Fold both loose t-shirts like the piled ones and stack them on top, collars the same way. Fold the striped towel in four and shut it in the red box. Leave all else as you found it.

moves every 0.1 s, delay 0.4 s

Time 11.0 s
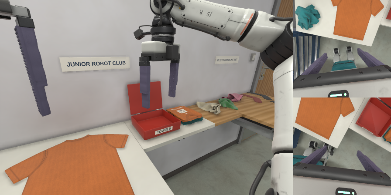C518 R511537349500600500568500573128e574498319 L447523284500600500568500573128e438482214 E453519

hold
E509503
E531511
E563522
E595533
E621542
E636548
E639549
E629545
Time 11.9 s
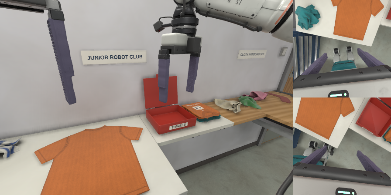C522 R530536345500600500579500561128e588496305 L457521291500600500579500561128e437480224 E462522

E606537
E574525
hold
hold
hold
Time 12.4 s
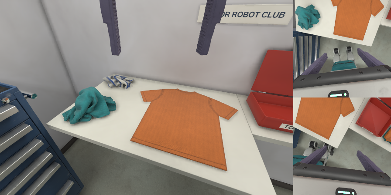C536 R600531297500600500600500494128e617491229 L509516304500600500600500494128e449475266 E503536

hold
hold
hold
hold
E494499
E476497
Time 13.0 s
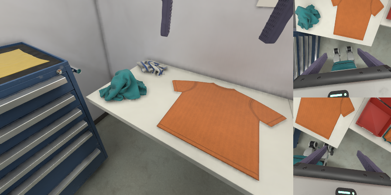C540 R611529277500600500597500475128e615489207 L523514301500600500597500475128e458474276 E514540

E447492
E415487
E387482
E365479
E353477
E351477
E360479
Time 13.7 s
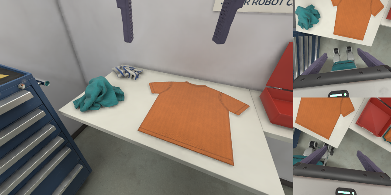C538 R596530303500600500600500499128e617490236 L505515305500600500600500500128e447474264 E500538

E379482
E407486
E441491
hold
hold
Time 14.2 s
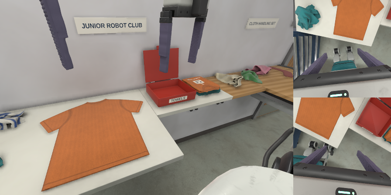C531 R516532349500600500571500570128e578493316 L450518286500600500571500570128e438477217 E455531

hold
hold
hold
hold
hold
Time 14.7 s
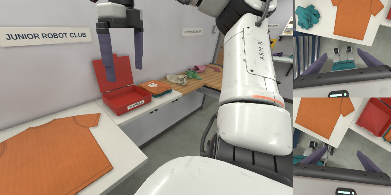C528 R483533349500600500550500586128e552494334 L436519271500600500550500586128e443478201 E440529

B504500494
B513500480
B524499463
R500501502 L499501502 B534498449
B541498440
B543498436
B541498438
R501500500 B536498444
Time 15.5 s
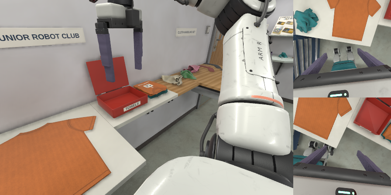C528 R483533349500600500550500586128e552494334 L436519271500600500550500586128e441478204 E440529

B529498456
B519499472
R500499499 B507500489
R499499498
L501499498
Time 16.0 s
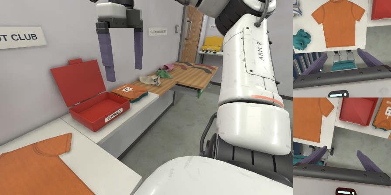C528 R483533349500600500550500586128e552494334 L436519271500600500550500586128e443478201 E440529

hold
hold
hold
hold
E507502
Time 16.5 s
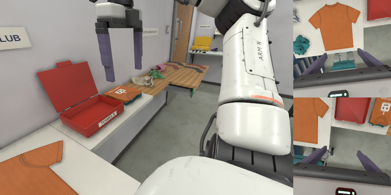C528 R483533349500600500550500586128e551494334 L436519271500600500550500586128e443478201 E440529

E528511
E560523
E593536
E620546
E636552
E639553
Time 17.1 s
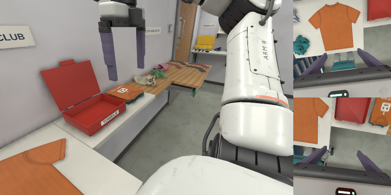C530 R491533350500600500556500583128e558493330 L439518275500600500556500583128e441477205 E444530

E628549
E604540
E571527
hold
hold
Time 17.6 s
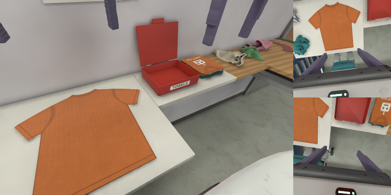C543 R560528335500600500593500538128e605488281 L476513302500600500593500538128e438473243 E478543

hold
hold
hold
hold
hold
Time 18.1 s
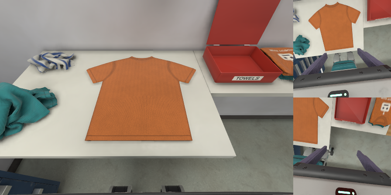C551 R595525306500600500600500500128e617485239 L504510307500600500600500500128e447470266 E500552

hold
R502500500
R504501499501501500500
R507501498502502500500
R510501497502503500500e505504491
R513502496503504500500e505504488
R515504495503504500500e507507486
R517505494504504500500e509509486
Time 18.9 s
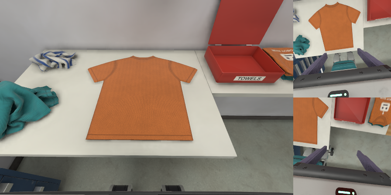C551 R597525305500600501600500499128e617486238 L505510307500600500600500500128e447470266 E500552

R518506494504504500500e510511484
R519507494504505501500e510513484
R519509495505505501500e511516484
R518512495505504501500e512519484
R516514496505504502500e512522485
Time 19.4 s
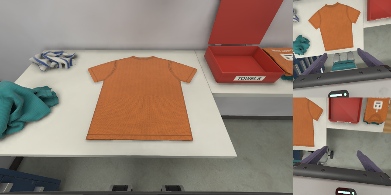C551 R605527302500600508600501491128e621490231 L505511307500600500600500500128e447470266 E500552

R514516498506504502500e511524486
R511518500506503502500e511525488
R508519502506501502500e511527492
R504519506506500503500e510528496
R498520510506499503500
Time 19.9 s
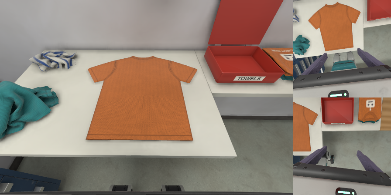C551 R615534300498598518598505483128e628500223 L505510307500600500600500500128e447470266 E500552

R493519513506498503500
R488518516506497504500e508532509
R483518519505496505500e507532515
R477518521504495507500e505528521
R471517522501495509500
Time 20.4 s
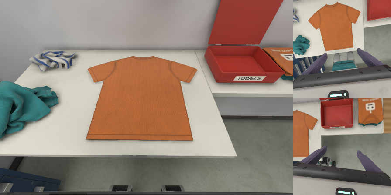C551 R616544303492595530598513484128e633516219 L505510307500600500600500500128e447470266 E500552

R467516523499494510500e500525533
R463516523496493511500e497518536 Le499499500
R459514521494493510500e495512539
R456509521493493509500e492506543
R458508518492492506500e489500542
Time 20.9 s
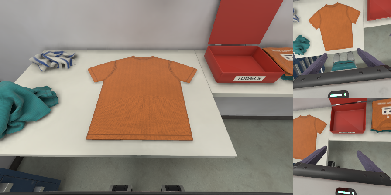C551 R602555316475591534596529494128e636535232 L505511307500600500600500500128e447470266 E500552

R460505516492492503500e487494539 Le499499500
R461502514492493500500e485488537 Le500501500
R465499512493494498500e483484534
R469498510494495496500e483481529
R473497508495496494500e482478526
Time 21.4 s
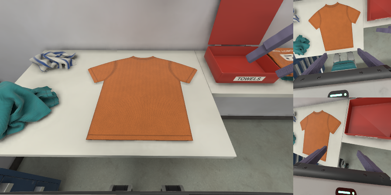C551 R582561326459590518591541502128e633539251 L505511307500600500600500500128e447470266 E500552

R478496508496497492500e481475523
R482494507497498491500e481473519
R487493507498499490500e481472515
R491493506498500490500e481474513
R494492506499501491500e482475510
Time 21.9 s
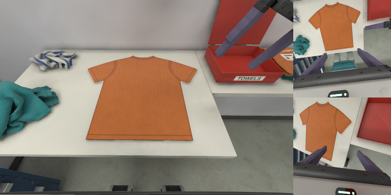C551 R564559332465594502594534506128e623528270 L505510307500600500600500500128e447470266 E500552

R496491505500502491500e484476506
R498490505500502491500e484477504
R500491505501502492500e486480503
R502492504501502493500e489483500
R502493503501502494500e490485500
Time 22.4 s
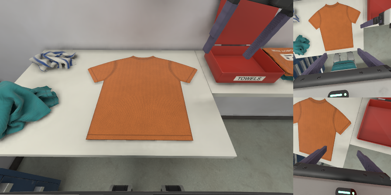C551 R558555335483599498598517506128e612513278 L505511307500600500600500500128e447470266 E500552

R502493502501502495500e492488500
R502495502501502497500e494492500
R501497501500501498500e496495500
hold
hold
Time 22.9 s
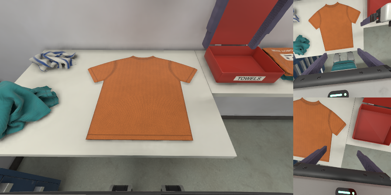C551 R559550337498600500600502501128e604502280 L505511307500600500600500500128e447470266 E500552

hold
hold
R498507508500500500460 L506518495500500500460e493505508
R495514516500500500460 L512535491500500500460e487510516
R494518520500500500460 L515541490500500500460
R494517520 L515540489
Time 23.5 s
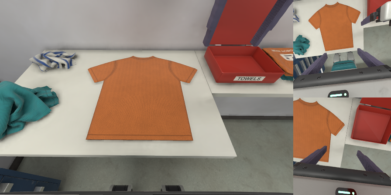C551 R559550338500600500600500500128e603500280 L505511307500600500600500500128e447470266 E500552

R495517519501500500460 L515539488500500500460e497509514
R494517519501500500460 L515540489500500499460
R494517519501500500460 L515540490500500499460
R494516518501500500460 L514540489500500500462
R495516518500500500460 L514540489e510507506
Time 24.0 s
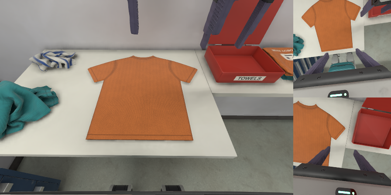C551 R556557346500600499600500500088e597504286 L511529302499600500600501500092e443474274 E500552

R495517519500500500479 L514540490e512507505
R494517519 L515539490e514507505
R494518518 L514539489e515508506
R496522514 L511540491e513509507
R497526511 L508539493e512510507
